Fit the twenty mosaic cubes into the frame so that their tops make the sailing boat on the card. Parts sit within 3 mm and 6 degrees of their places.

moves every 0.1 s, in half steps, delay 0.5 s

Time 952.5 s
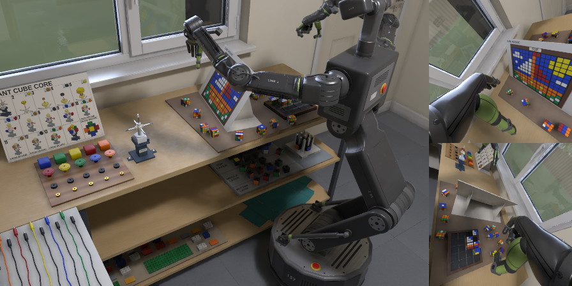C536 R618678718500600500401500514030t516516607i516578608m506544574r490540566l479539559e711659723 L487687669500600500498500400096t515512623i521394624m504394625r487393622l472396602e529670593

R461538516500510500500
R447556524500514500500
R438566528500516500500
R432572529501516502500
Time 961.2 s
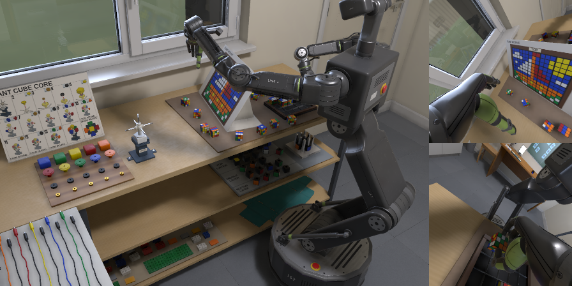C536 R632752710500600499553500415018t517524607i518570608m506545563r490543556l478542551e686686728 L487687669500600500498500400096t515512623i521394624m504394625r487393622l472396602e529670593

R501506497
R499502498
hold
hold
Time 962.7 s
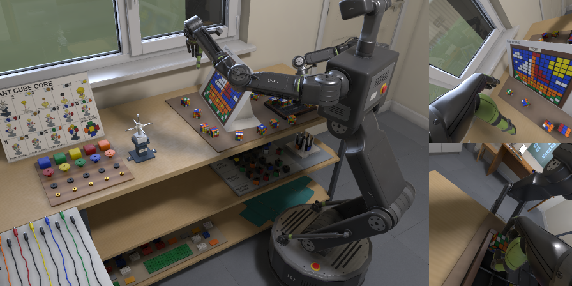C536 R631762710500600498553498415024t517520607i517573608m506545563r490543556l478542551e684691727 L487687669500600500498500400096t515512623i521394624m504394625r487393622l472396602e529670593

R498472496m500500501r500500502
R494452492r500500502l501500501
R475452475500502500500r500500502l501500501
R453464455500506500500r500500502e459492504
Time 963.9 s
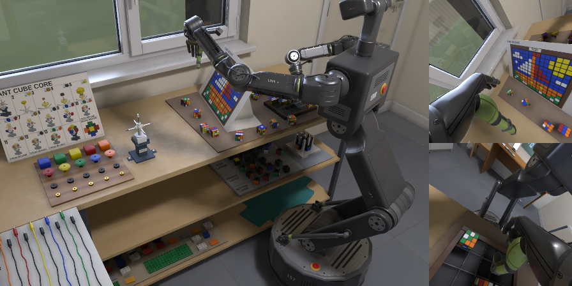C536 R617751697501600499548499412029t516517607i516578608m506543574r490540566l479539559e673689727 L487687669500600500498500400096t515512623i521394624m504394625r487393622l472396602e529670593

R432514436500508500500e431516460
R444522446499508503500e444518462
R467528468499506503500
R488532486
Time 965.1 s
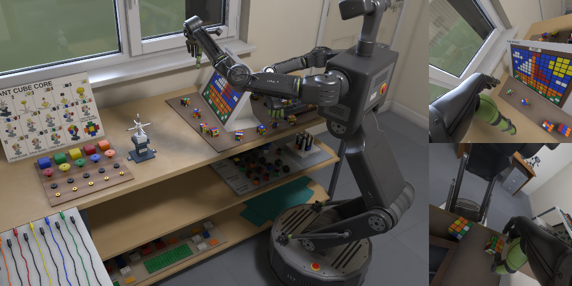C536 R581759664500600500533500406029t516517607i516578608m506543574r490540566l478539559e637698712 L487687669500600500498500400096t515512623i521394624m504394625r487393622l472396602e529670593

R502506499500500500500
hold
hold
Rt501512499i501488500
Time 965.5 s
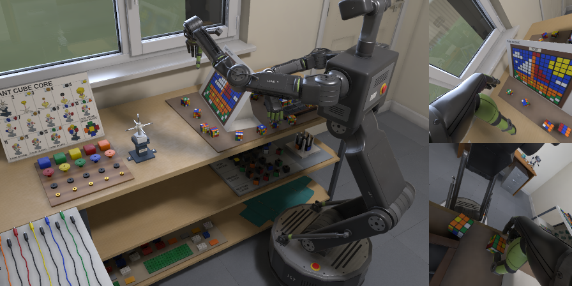C536 R580763664500600500533500406029t516517607i516578608m506543574r490540566l478539559e637700711 L487687669500600500498500400096t515512623i521394624m504394625r487393622l472396602e529670593

hold
Rt501508500i501495500
Rt500500499i500500498r500500499
Rt500504498i501496497m500500497r500500497l501500498
Rt500507497i501491496
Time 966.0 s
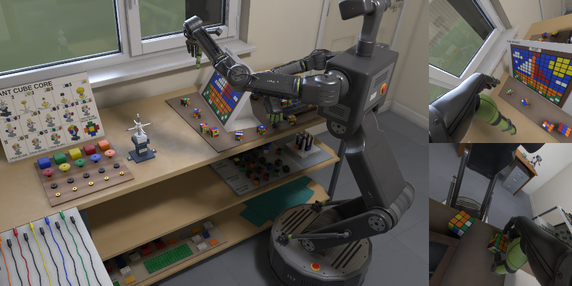C536 R580765664500600500533500406029t516517607i516578608m506543574r490540566l478539559e637701710 L487687669500600500498500400096t515512623i521394624m504394625r487393622l472396602e529670593

R504482500i501492497m500500497r500500497l501501497
R504450500t501510497i501490497m500500497r500500497
R504426503500502500500m500500497r500500497l501500498
R508420507500508500500m500500497r500500497l500500498e510460524
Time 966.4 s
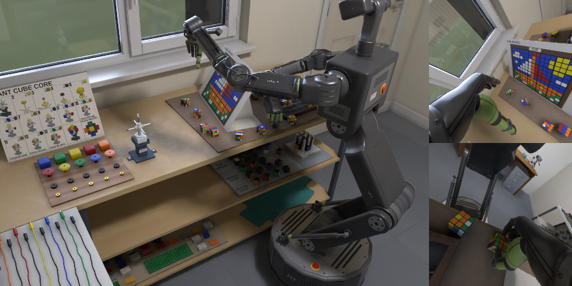C536 R580765664500600500533500406018t517524607i517571608m506543574r490540566l478539559e637701710 L487687669500600500498500400096t515512623i521394624m504394625r487393622l472396602e529670593

R523436522500522500500m500500497l500500498e538466537
R543462543500544500500i502490497m500500497r500501497l500500498e578480549
R558480558500562500500
R564488561498568501500m500501498l500501498
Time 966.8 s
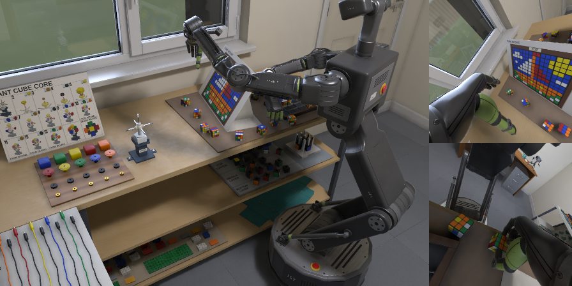C536 R580760664500600500534500406018t516524606i517570607m506543570r490540562l479540556e637699711 L487687669500600500498500400096t515512623i521394624m504394625r487393622l472396602e529670593

R565494563498568501500m500501498r499501498
R563496564500568500500
R562500562500570500500
R562504562498570501500m500501499r500502499l500501499e626474499
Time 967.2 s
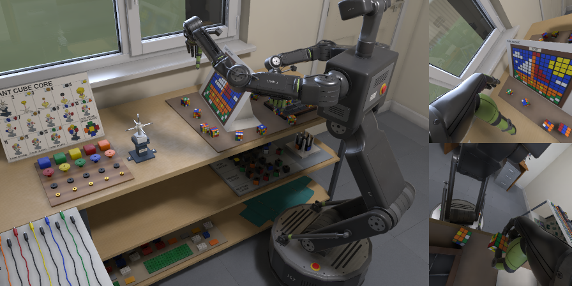C536 R585747669500600501516501401018t517524606i517570607m506543566r490540559l479540554e647692720 L487687668500600501498501400096t515512623i521394624m504394625r487393622l472396602e529670593

R560508558498566501500
R557510556500560500500
R543514543500546500500
R524518524500526500500
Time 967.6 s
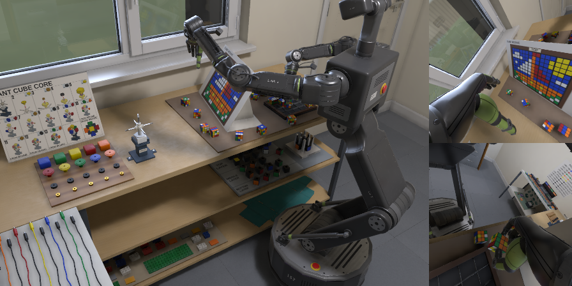C536 R599745683500600501464500407018t517524607i518570608m507544563r490541556l478541552e676690727 L487687669500600500498500400096t515512623i521394624m504394625r487393622l472396602e529670593

R511518508502512499500
hold
hold
hold
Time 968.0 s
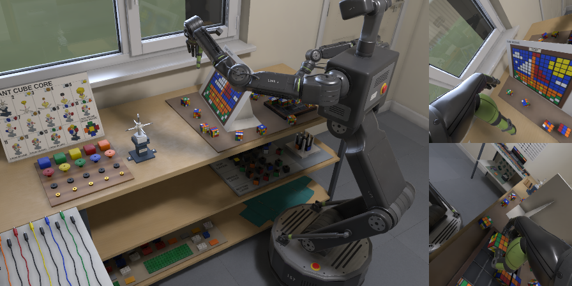C536 R612747697499600500423499436018t517524607i518570608m506545562r490543556l478542551e702684725 L488687669500600500498500400096t515512623i521394624m504394625r487393622l472396602e529670593

hold
hold
hold
R499498498
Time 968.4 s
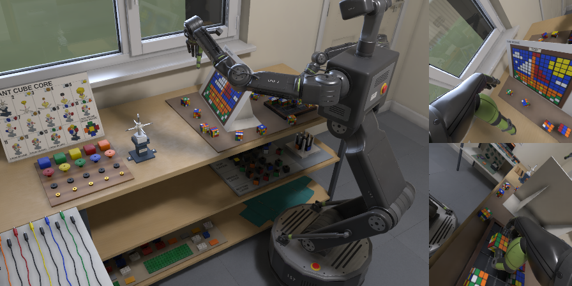C536 R615750700500600500415500447018t517524607i518570608m506545562r490543556l478542551e707684724 L487687669500600500498500400096t515512623i521394624m504394625r487393622l472396602e529670594

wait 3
R502516499497504499500
R502534499495506498500
R500540500
R500536500498500501500
R502528499
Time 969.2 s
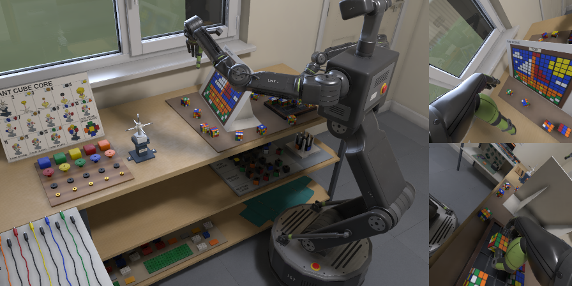C536 R615750700500600501415500447018t517524607i518570608m506545562r490543556l478542551e707684724 L487687669500600500498500400096t515512623i521394624m504394625r487393622l472396602e529670593

R501520497
R501512497
R502506499
R502502499
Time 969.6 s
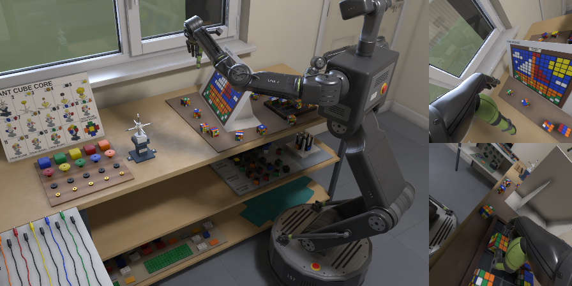C536 R615758700500600498414499449018t517524607i518570608m506545562r490543556l478542551e706686724 L487687669500600500498500400096t515512623i521394624m504394625r487393622l472396602e529670593

hold
Rt502510496i501490496
hold
Rt502508497i501493497
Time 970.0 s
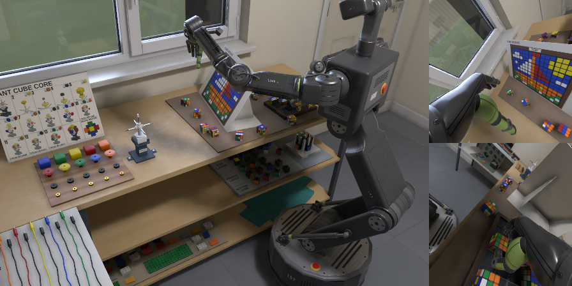C536 R615762700500600497414499449018t517524607i518570608m506545562r490543556l478542551e705688724 L487687669500600500498500400096t515512623i521394624m504394625r487393622l472396602e529670593

Rt500503499i500497499
Rt499499500i500501500
Rt499497500i500503500
Rt498494501i500505500
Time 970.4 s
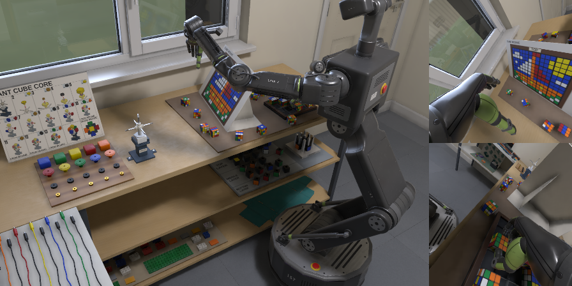C536 R615762700500600498414499449018t517524606i517570608m506545562r490543556l478542551e705689723 L487687669500600500498500400096t515512623i521394624m504394625r487393622l472396602e529670593

Rt498492501i499507500m500499505r500498504l500499504
Rt499495500i499505500m500498507l500499503
Ri499502500m500498507r500498507l501498506
Rt501500500m500500506r500500504l501499503
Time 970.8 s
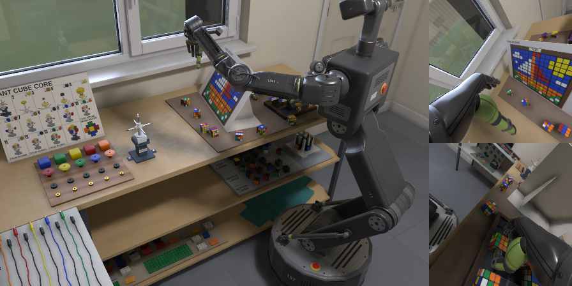C536 R615762700500600498414499449020t517523606i517571608m506545562r490543556l478542551e705689723 L487687669500600500498500400096t515512623i521394624m504394625r487393622l472396602e529670593

Rt501500500m500500505r500500504l500500503
R499494498l500500502
R499472498500502500500r500500502
R493448504500506500500r500500502
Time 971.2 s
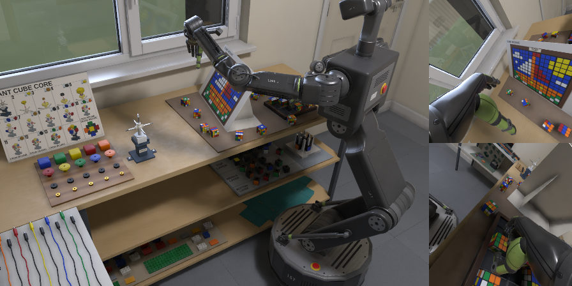C536 R615762700500600498414499449029t515516607i516578608m506544568r490541559l478540554e705689723 L487687669500600500498500400096t515512623i521394624m504394625r487393622l472396602e529670593

R469450519501518502500l501500501
R444464534500532500500r500499501e464496513
R418476550502546499500e441500518
R400482562502556499500
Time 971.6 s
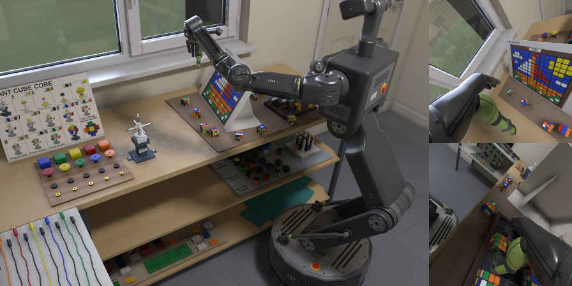C536 R615761700500600497414499449029t516517607i516578608m506543574r490541564l478540558e705689724 L487687669500600500498500400096t515512623i521394624m504394625r487393622l472396602e529670593

R391488564503562501500
R391494567503564501500
R392502566503562501500
R396508564503560501500
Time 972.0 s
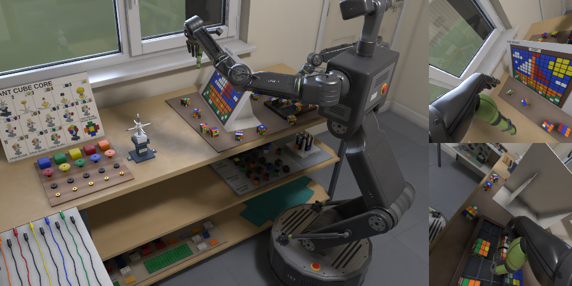C536 R606752706500600498406499466029t516517607i516578608m506543574r490540566l479539559e702686725 L488687669500600500498500400096t515512623i521394624m504394625r487393622l472396602e529670593

R409516555503552501500
R432524543503542501500
R463530524503526501500
R487532509e474512489
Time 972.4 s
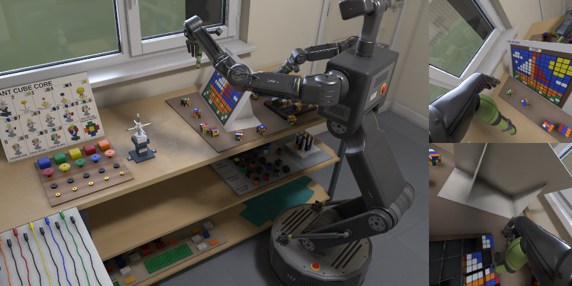C536 R582751721500600499401500511029t516517607i516578608m506543574r490540566l479539559e684690727 L487687669500600500498500400096t515512623i521394624m504394625r487393622l472396602e529670593

R499522503
hold
R504500498500500500500
hold
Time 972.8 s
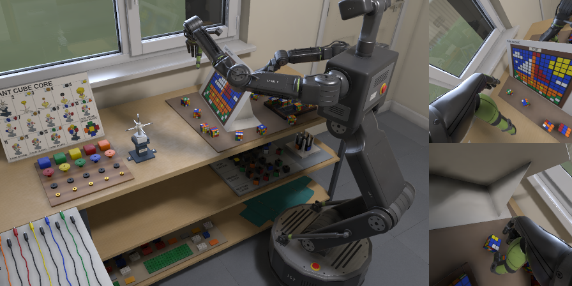C536 R564755732500600499411500545029t516517607i516578608m506543574r490540566l479539559e663695724 L487687669500600500498500400096t515512623i521394624m504394625r487393622l472396602e529670593

R502500499
R502514499500494500500
R499526498499488498500
R500526500
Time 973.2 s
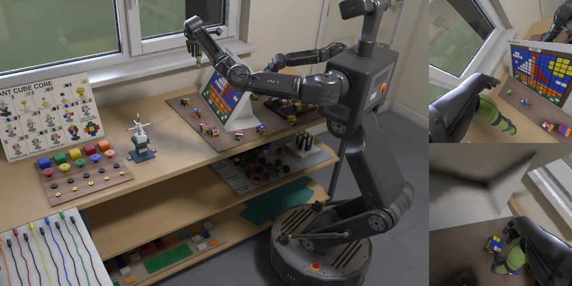C536 R563759733500600500412500547029t516517607i516578608m506543574r490540566l479539559e660697723 L487687669500600500498500400096t515512623i521394624m504394625r487393622l472396602e528670593

R502516499
R501506497
R501500497
hold
hold
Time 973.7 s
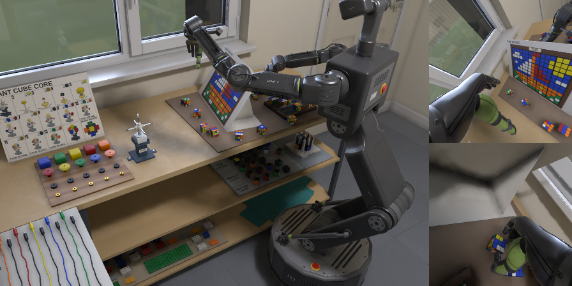C536 R562763733501600499409501542029t516517607i516578608m506543574r490540566l479539559e660698722 L487687669500600500498500400096t515512623i521394624m504394625r487393622l472396602e528670593

hold
hold
R502496499
R503496501
hold
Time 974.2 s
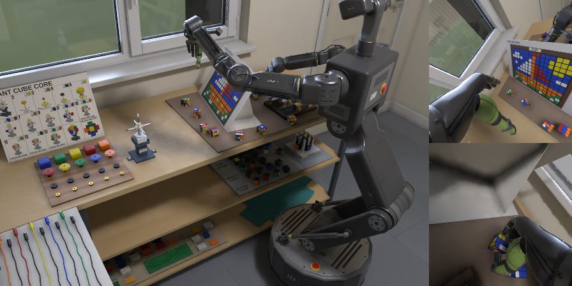C536 R562765733501600499409501542029t516517607i516578608m506543574r490540566l479539559e659699721 L487687669500600500498500400096t515512623i521394624m504394625r487393622l472396602e528670593

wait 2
Rt501512499i501488500
hold
Rt501509500i501492500
Rt500499499i500500498r500500499
Rt500503498i501496497m500500497r500500497l500500498
Rt500507497i501492496
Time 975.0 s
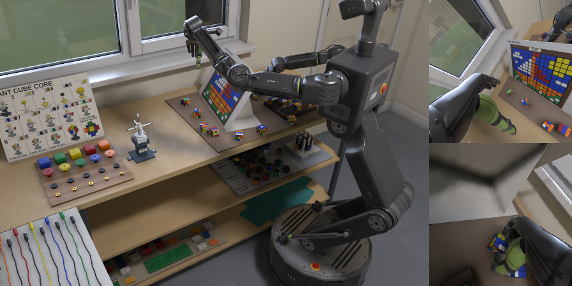C536 R563765733501600499409501542028t516517607i516577608m506543574r490540566l479539559e659699722 L487687669500600500498500400096t515512623i521394624m504394625r487393622l472396602e528670593

R501482497m500500497r500500497l501500497
R503456496t501510497i501490497m500500497r500500497
R506432499m500500497r500500497l501500498
R511420499500502500500i502490497m500500497r500500497l500500498
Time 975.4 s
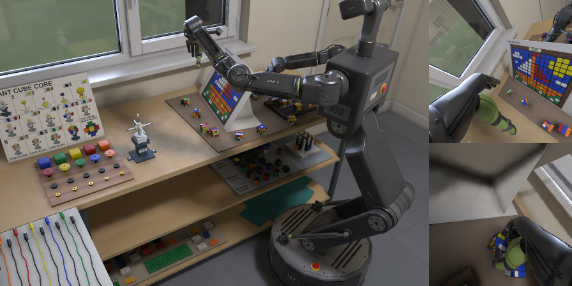C536 R563765733501600499409501542019t517523607i517570607m506543574r490540566l479539559e659699722 L487687669500600500498500400096t515512623i521394624m504394625r487393622l472396602e528670593

R531428495500508500500t501510497m500500497r500500497l500500498e527468517
R564454493500518500500e555476518
R590476491500524500500m500500497r500501498l500501498
R603484489500528500500
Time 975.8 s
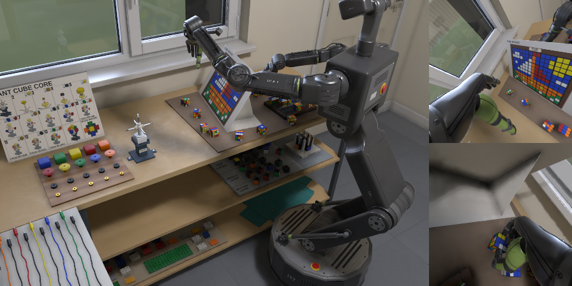C536 R563759733501600500409501542018t517524606i517569607m506543569r490540562l479540556e660698722 L487687669500600500498500400096t515512623i521394624m504394625r487393622l472396602e528670593

R607490488500530500500
R609496488500530500500m500501498r499501499l500501499
R608502486500530500500
R606506487500530500500
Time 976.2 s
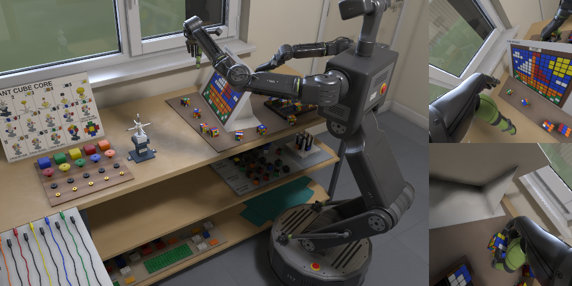C536 R572746732500600500414500551018t517524607i518569608m507543566r490540559l479540554e668691726 L487687669500600500498500400096t515512623i521394624m504394625r487393622l472396602e528670593

R604510488499528498500m500501500r500501499l500501499e574484486
R598514489499528498500e567480485
R578518490499522498500
R548522493499512498500
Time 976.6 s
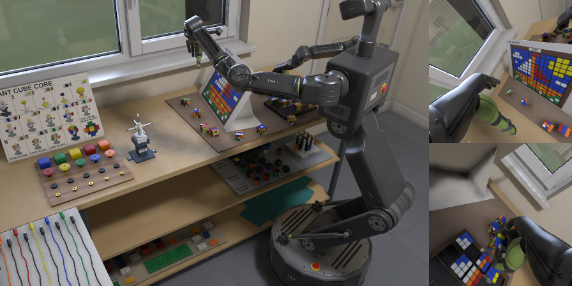C536 R596744729499600501427499569018t517524607i518569608m507544563r490541557l478541552e687690727 L487687669500600500498500400096t515512623i521394624m504394625r487393622l472396602e529670593

R520518496500506500500
R506508499
R502500499499500498500
hold
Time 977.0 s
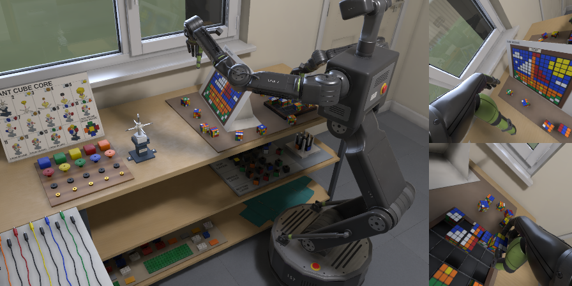C536 R617747727499600501444499583019t517524607i518569608m507545563r490542556l478542551e705687724 L488687669500600500498500400096t515512623i521394624m504394625r487393622l472396602e529670593

hold
R500508496500502500500
R502520495499504503500
R502528495
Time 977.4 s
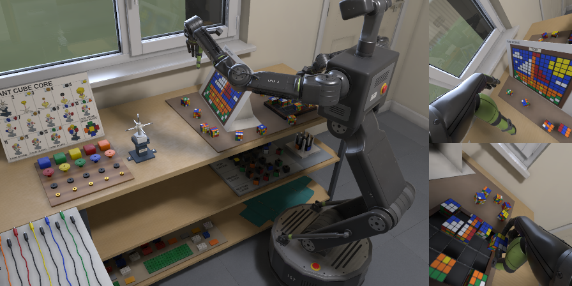C536 R622750727500600500447500585019t517524607i518569608m507545563r490542556l478542551e709686722 L487687669500600500498500400096t515512623i521394624m504394625r487393622l472396602e529670594

R501526497
R502528499
R502526499
R501522497
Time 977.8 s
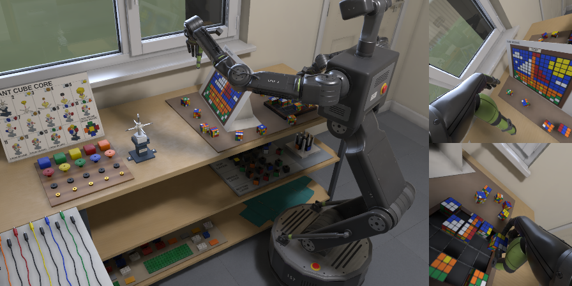C536 R622752726500600500448500585019t517524607i518569608m507545563r490542556l478542551e709687722 L488687669500600500498500400096t515512623i521394624m504394625r487393622l472396602e529670593

R499516498
R499510498
R502506499
hold
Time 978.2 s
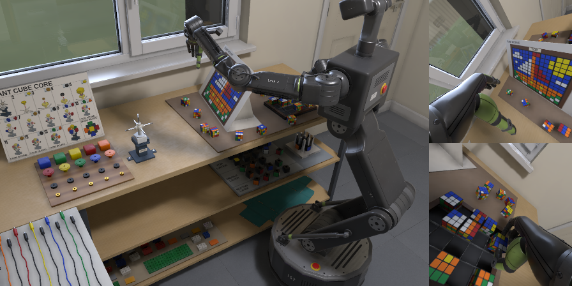C536 R622759726499600499448500586019t517524607i518569608m507545563r490542556l478542551e708689722 L487687669500600500498500400096t515512623i521394624m504394625r487393622l472396602e529670593

hold
hold
Rt500505498i500495498r500501500
Rt500500499i500499500r500500499
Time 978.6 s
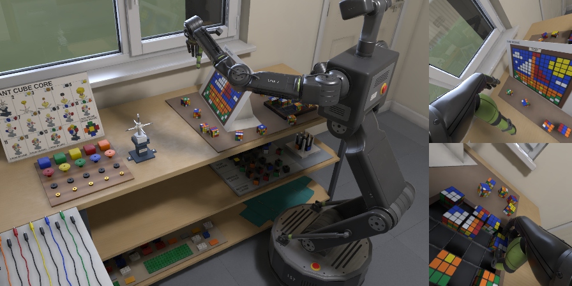C536 R622762726499600499448500586019t517524607i518569608m507545563r490542556l478542551e707691722 L487687669500600500498500400096t515512623i521394624m504394625r487393622l472396602e529670593

Rt500498500i500502500r500499500
Rt500495501i500504500r500499500
Rt497492501i499508499m500499503r500499502l500499501
Rt499494500i499506500m500499507r500499504l501497503
Rt500498500m500498507r500499507l501497504
Rm500500506l501499505
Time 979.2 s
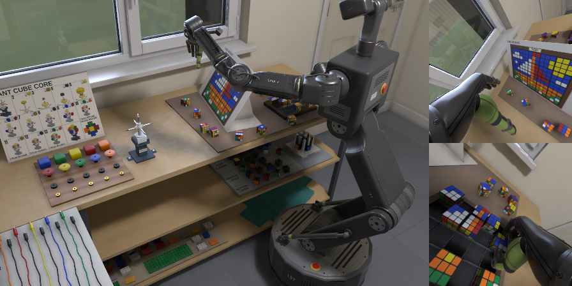C536 R622763726499600499448500586019t517524606i517570608m507545563r490542556l478542551e708692722 L487687669500600500498500400096t515512623i521394624m504394625r487393622l472396602e529670593

Rm500500504l500500504
Rm500500503r500500502l500499503
R499484498r500500502l500500502
R498458501r500500502l500500502
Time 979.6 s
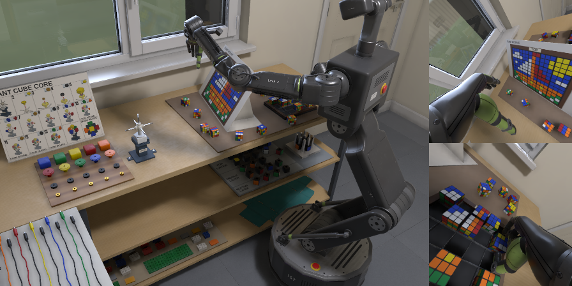C536 R622762726499600499448500586029t515516607i517577607m507544566r490541558l478541552e708692722 L487687669500600500498500400096t515512623i521394624m504394625r487393622l472396602e529670593

R491448514500508500500m500500501
R479456534500520500500
R462470561500534500500e446506517
R446480585500546500500e420514520
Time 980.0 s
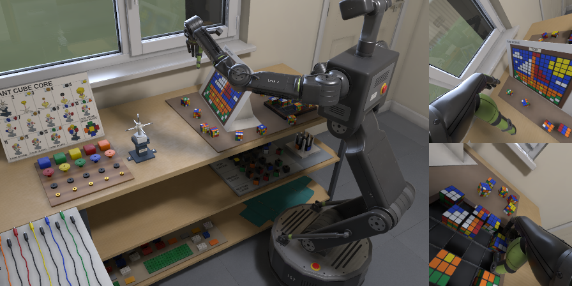C536 R622762726499600499448500586029t516517607i516578608m506543573r490540564l479539558e708692722 L487687669500600500498500400096t515512623i521394624m504394625r487393622l472396602e529670593

R437486599499552498500e400520517
R434492603499556498500e390520511
R437498599502554499500e384518503
R442504592502550499500e384514494
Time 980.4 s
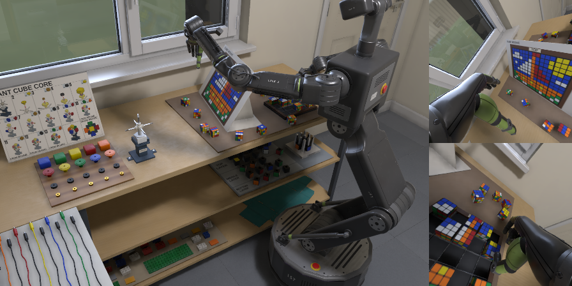C536 R620754730499600499455500589029t516517607i516578608m506543574r490540566l478539559e706690723 L488687669500600500498500400096t515512623i521394624m504394625r487393622l472396602e529670593

R447510584502548499500e383510485
R456516571503540501500e392506480
R468524551504530500500
R484530529504516498500
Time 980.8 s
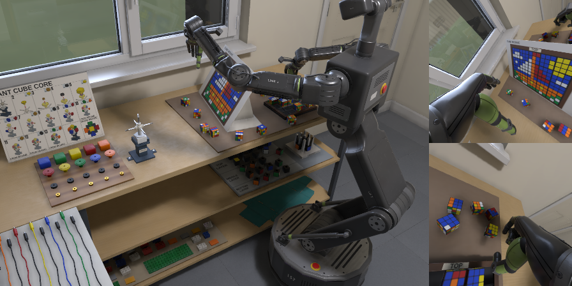C536 R606751751500600498492502600029t516517607i516578608m506543574r490540566l478539560e686693726 L487687669500600500498500400096t515512623i521394624m504394625r487393622l472396602e529670594

R497530511503506501500
R504516503
hold
hold
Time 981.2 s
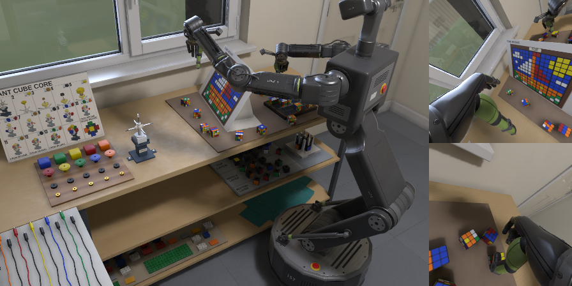C536 R594754770500600498526502596029t516517607i516578608m506543574r490540566l478539560e661695724 L487687669500600500498500400096t515512623i521394624m504394625r487393622l472396602e528671593

hold
R505500504499500498500
R509502509
R507510505
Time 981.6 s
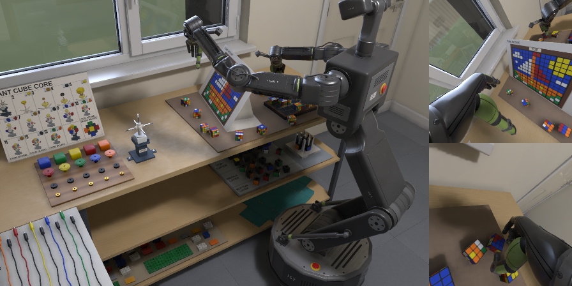C536 R592759774500600500534501594029t516517607i516578608m506543574r490540566l478539560e654697721 L487687669500600500498500400096t515512623i521394624m504394625r487393622l472396602e528670593

R505520502
R502520499
R502514499
hold
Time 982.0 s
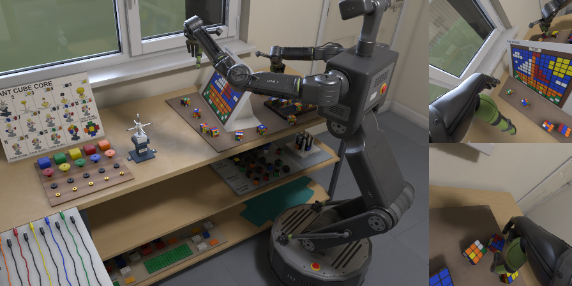C536 R592759775500600500534500594029t516517607i516578608m506543574r490540566l478539560e654697721 L487687669500600500498500400096t515512623i521394624m504394625r487393622l472396602e528670593

hold
R504498498
hold
hold
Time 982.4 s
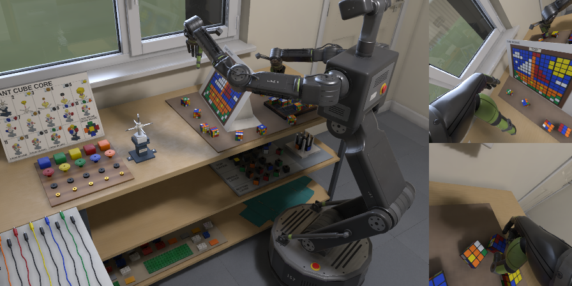C536 R593763776500600499534501594029t516517607i516578608m506543574r490540566l478539560e653698720 L487687669500600500498500400096t515512623i521394624m504394625r487393622l472396602e528670593

hold
Rt501513499i501488500
hold
Rt500506500i500497500
Rt500499499i500500498m500500499l501500499
Rt500503498i501496497m500500497r500500497l501500497
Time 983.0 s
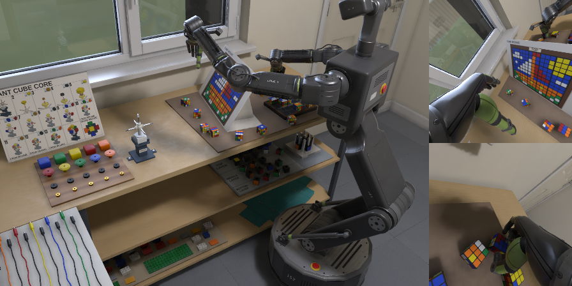C536 R593764776500600499534500594029t516517607i516578608m506543574r490540566l478539560e653699720 L487687669500600500498500400096t515512623i521394624m504394625r487393622l472396602e528670593

Rt501507497i502492496
R501480497m500500497r500500497l501500497
R501446497t501510497i501491497m500500497r500500497l501500498
R503424496500498500500i501491498m500500497l500500498
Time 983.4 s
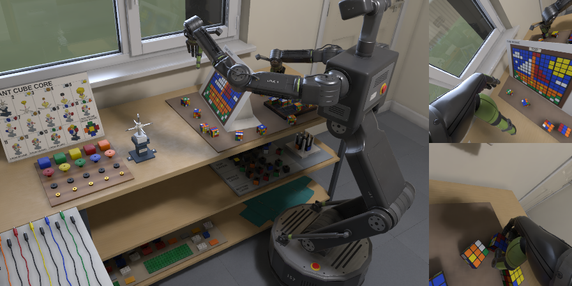C536 R593764776500600499534500594018t517524607i517571608m506543574r490540566l478539560e653699720 L487687669500600500498500400096t515512623i521394624m504394625r487393622l472396602e528670593

R504422491500492500500m500500497r500500497l500500498
R509440479500474500500m500500497l500500498e545476521
R514466463500450500500i501490497m500500497r500501497l500501498e576482523
R521484450500436500500
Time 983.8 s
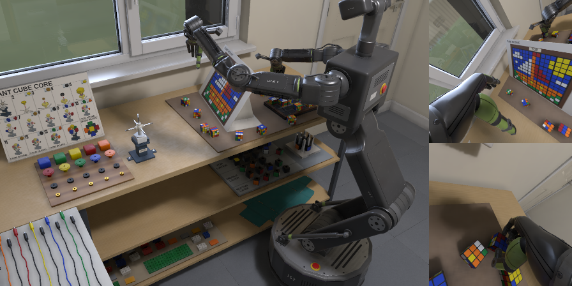C536 R593761776500600499534500594018t517524606i518570606m506543571r490540562l479539556e653698720 L487687669500600500498500400096t515512623i521394624m504394625r487393622l472396602e528670593

R522490443500432500500m500500497l500501499
R520492444500430500500m500501498r499501499l500501499
R520494444498428501500
R520494444498428501500
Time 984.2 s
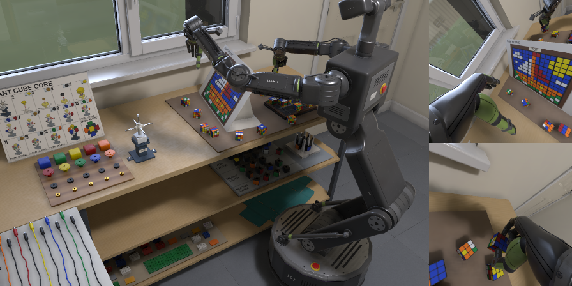C536 R594747773501600500520500598017t517525607i517570607m507543567r490540559l479539553e660693724 L487687669500600500498500400096t515512623i521394624m504394625r487393622l472396602e528670593

R520494444500430500500m500501499r500501499l500501499e566478497
R520496444500430500500
R518496445498428501500
R520500444498428501500
